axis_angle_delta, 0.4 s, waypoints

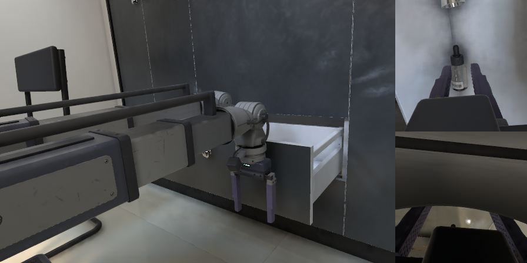R 639 -185 0, 0 0 -100, 0 -100 0, 80. L 975 38 54, 63 -1 -77, -77 1 -63, 28. Camera 131 -504 357, 70 67 -24, 67 -74 -9

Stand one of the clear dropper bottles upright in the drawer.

right position: 0.0 0.0 0.0
left position: 2.0 -0.1 -1.2; rotation: 0.03 0.99 -0.14 4.9
